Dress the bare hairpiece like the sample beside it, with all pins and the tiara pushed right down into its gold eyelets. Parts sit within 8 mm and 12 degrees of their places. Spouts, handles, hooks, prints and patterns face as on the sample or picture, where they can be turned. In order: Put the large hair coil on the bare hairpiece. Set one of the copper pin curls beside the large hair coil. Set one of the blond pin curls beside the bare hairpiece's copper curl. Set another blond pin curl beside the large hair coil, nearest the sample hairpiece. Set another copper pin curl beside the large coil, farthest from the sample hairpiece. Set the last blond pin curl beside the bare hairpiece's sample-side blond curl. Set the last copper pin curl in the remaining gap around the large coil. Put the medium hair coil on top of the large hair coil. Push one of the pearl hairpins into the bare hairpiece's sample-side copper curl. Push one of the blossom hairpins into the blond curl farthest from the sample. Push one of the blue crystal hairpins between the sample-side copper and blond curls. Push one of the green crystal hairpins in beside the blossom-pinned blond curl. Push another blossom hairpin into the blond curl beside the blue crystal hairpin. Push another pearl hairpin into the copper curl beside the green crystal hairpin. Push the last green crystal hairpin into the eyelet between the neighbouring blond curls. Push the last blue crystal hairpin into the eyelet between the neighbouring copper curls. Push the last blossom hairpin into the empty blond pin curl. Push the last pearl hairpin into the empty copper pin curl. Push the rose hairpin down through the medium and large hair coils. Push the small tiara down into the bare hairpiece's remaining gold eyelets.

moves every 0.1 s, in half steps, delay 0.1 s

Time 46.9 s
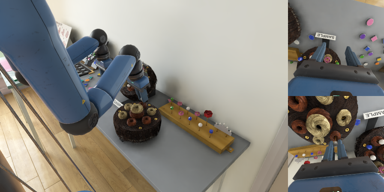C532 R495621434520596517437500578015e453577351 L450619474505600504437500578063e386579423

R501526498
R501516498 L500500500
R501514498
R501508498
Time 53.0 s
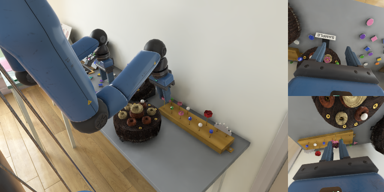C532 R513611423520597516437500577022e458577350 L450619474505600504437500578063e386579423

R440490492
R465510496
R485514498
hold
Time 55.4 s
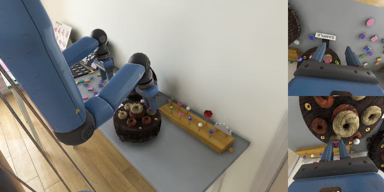C532 R504624422521596516437500577022e452578344 L450619474505600504437500578063e386579423

hold
hold
hold
hold
R498488499
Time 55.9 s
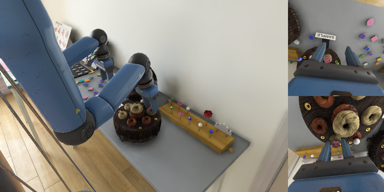C532 R504624422520597516437500577035e452578344 L450619474505600504437500578063e386579423

R503474499
R514466499
R533466499
R559488498
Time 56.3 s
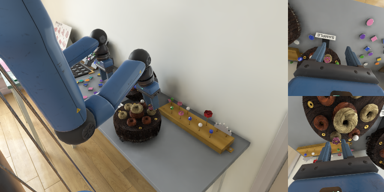C532 R506619422521596516437500577035e453578345 L450619474505600504437500578063e386579423

R583514498
R593528497
R595530496
R595528496
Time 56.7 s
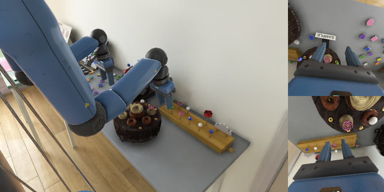C532 R524622421520597516437500577035e463575352 L450619474505600504437500578063e386579423

R593530497
R583536498
R571542498
R543546498
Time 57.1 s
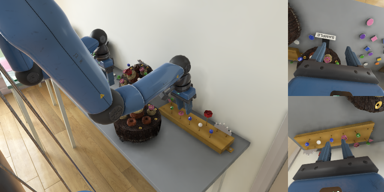C532 R542628421520597516437500577035e472572357 L450619474505600504437500578063e386579423

R517546499
R503538499
R497528501
R497516501
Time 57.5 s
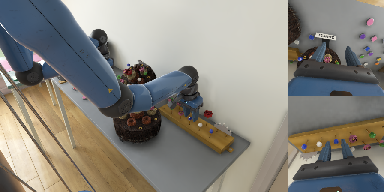C532 R548638420520597516437500578035e476569359 L450619474505600504437500578063e386579423

hold
hold
R500500500500500500473
hold
hold
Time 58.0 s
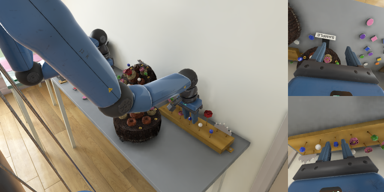C532 R548640420520597516437500578035e477569359 L450619474505600504437500578063e386579423

R498498499
hold
hold
R500498500
R500482500
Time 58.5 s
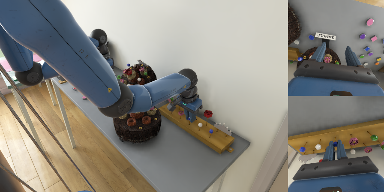C532 R548640420521596516437500578013e476569359 L450619474505600504437500578063e386579423

R498462499
R496442500
R489428503
R465422512
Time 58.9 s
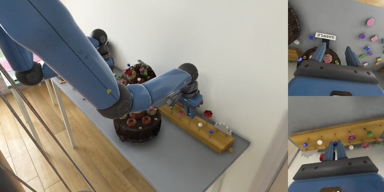C532 R547630421521596516437500578013e475570358 L450619474505600504437500578063e386579423

R437426520
R416444527
R402460532
R396470533
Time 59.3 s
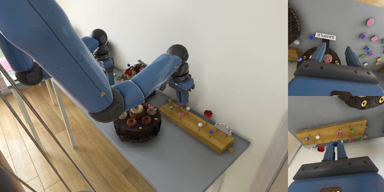C532 R535617424521596516437501577013e469572357 L450619474505600504437500578063e386579423

R396472533
R398472534
R398474534
R398474534
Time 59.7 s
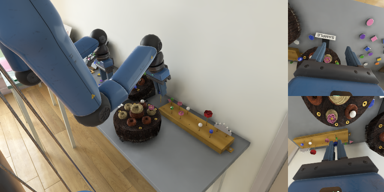C532 R513610432521596516437501578013e460575357 L450619474505600504437500578063e386579423

R400480531
R411508528501500503500
R430536523
R460544513
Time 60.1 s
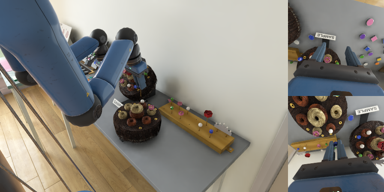C532 R490609439520597516437500578013e453575357 L450619474505600504437500578063e386579423

R485540505
R497524501
hold
hold
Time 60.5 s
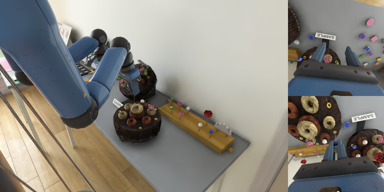C532 R486615440520597516437500578013e452576356 L450619474505600504437500578063e386579423

hold
R500512500
R501526498
R501534498
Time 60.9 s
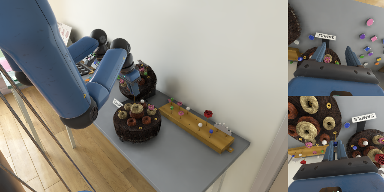C532 R486617440520597516437500578013e452576356 L450619474505600504437500578063e386579423

R500536500
R500534500
R501528498
R501518498
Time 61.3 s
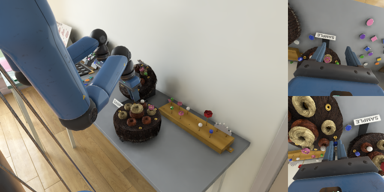C532 R486624440520597517437500578013e452576355 L450619474505600504437500578063e386579423

R501512498
R501506498
R501500498
hold
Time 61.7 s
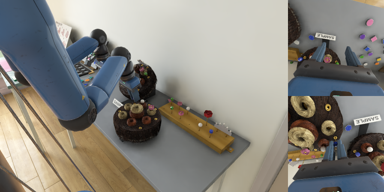C532 R486624440520596517437499578013e452576354 L450619474505600504437500578063e386579423

hold
hold
R500500500501500498515
hold
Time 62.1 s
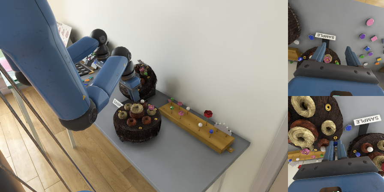C532 R486624440520597517437499578013e452576355 L450619474505600504437500578063e386579423

hold
hold
hold
R500498500
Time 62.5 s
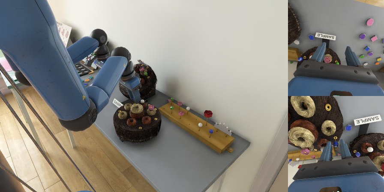C532 R486624440520596517437500578028e452576354 L450619474505600504437500578063e386579423

R500496500
R500486500
R501474498
R512460500
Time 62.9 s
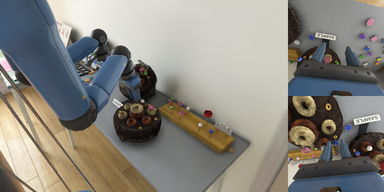C532 R486622440520596517437500578028e452576354 L450619474505600504437500578063e386579423

R528456500
R556480501
R581512502
R592532502
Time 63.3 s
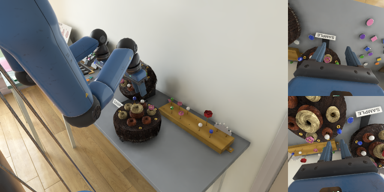C532 R498618441520596517437500578028e456575358 L450619474505600504437500578063e386579423

R594538503
R595538501
R592538502
R588538501
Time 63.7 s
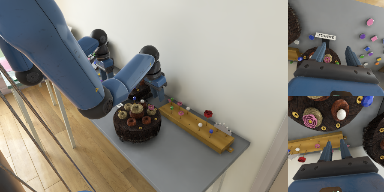C532 R518626441520597517437499578028e465571363 L450619474505600504437500578063e386579423

R581538502
R554542500
R526544499
R507538500
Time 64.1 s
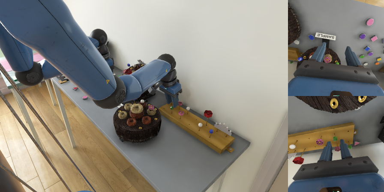C532 R531635441520597517437499578028e472568368 L450619474505600504437500578063e386579423

R500528500
R497516501
hold
hold
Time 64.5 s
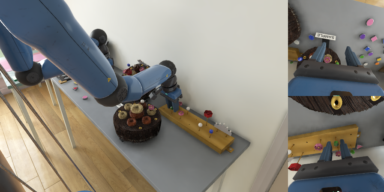C532 R531639441520596517437500578028e472567368 L450619474505600504437500578063e386579423

hold
R500500500498500499480
hold
hold
hold
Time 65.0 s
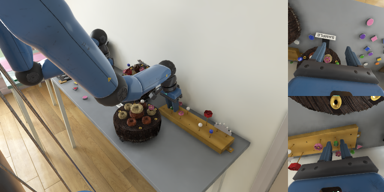C532 R531640441521596516437500578028e472567369 L450619474505600504437500578063e386579423

hold
hold
R500496500
R500486500
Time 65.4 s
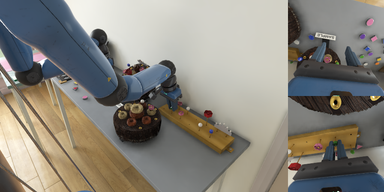C532 R531640441521597516437500578013e472567369 L450619474505600504437500578063e386579423

R500472500500500500495
R499454497
R496440495
R488430486
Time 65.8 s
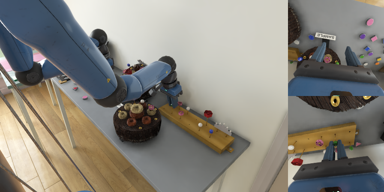C532 R531632441521596516437500578013e471568367 L450619474505600504437500578063e386579423

R479424473
R465436453
R453458435
R446478426
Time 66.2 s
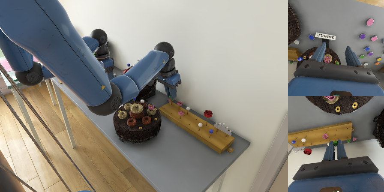C532 R526618435521596517437500577013e467571361 L450619474505600504437500578063e386579423

R445492425
R447498429
R454500437
R465500453
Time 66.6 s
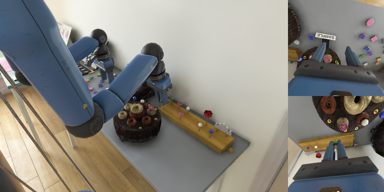C532 R513615418521596517437500577013e454578344 L450619474505600504437500578063e386579423

R478500471
R489500487
hold
hold
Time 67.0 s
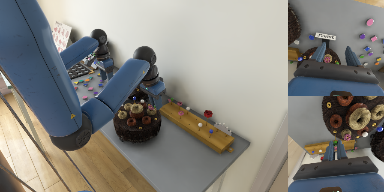C532 R509615412521596516437500578013e451579340 L450619474505600504437500578063e386579423

R503514499
R503526499
R501534498
R500538500
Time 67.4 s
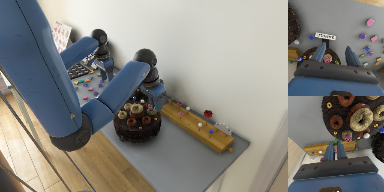C532 R510619412521597516437500578013e451579340 L450619474505600504437500578063e386579423

R500536500
R500530500
R501518498
R499514497
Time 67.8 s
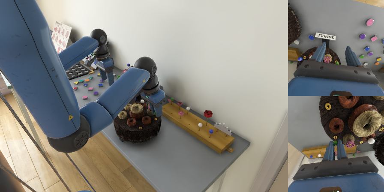C532 R510624412521596516437500578013e451579339 L450619474506600504437500578063e386579423

R499508497
R499502497
hold
hold
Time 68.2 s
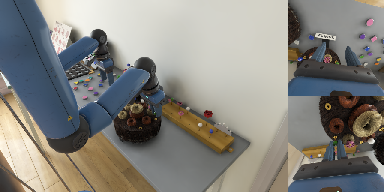C532 R510624412521596517437500578013e450579339 L450619474505600504437500578063e386579423

hold
R498498499500500500500
hold
hold
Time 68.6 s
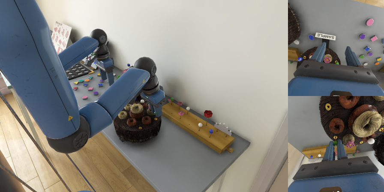C532 R509624412521596517437500578013e450579339 L450619474505600504437500578063e386579423

hold
R500500500500500500520
hold
hold
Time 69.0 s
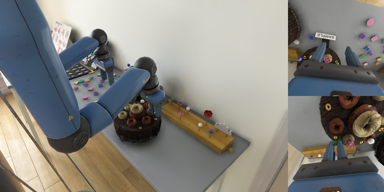C532 R509624412521596517437500578013e450579339 L450619474505600504437500578063e386579423

hold
hold
hold
R500498500
R500490500
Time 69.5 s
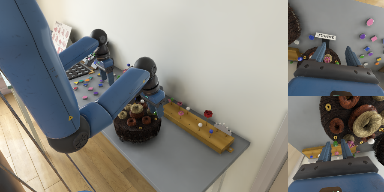C532 R509624412520596517437500578033e450579339 L450619474505600504437500578063e386579423

R502478501
R510468511500506500500
R522466525501512498500
R540486547502514497500
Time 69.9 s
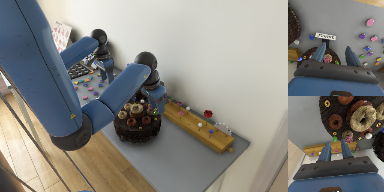C532 R512618415522596516440500580033e453578342 L450619474505600504437500578063e386579423

R555514563502516497500
R564530573502516497500
R564532576502514497500
R563530575503514495500
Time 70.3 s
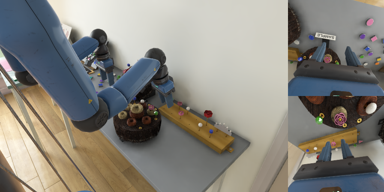C532 R525623430526596514450500587033e463574357 L450619474505600504437500578063e386579423

R563530575503516495500
R562530572503516495500
R561530569502514497500
R543536549502512497500
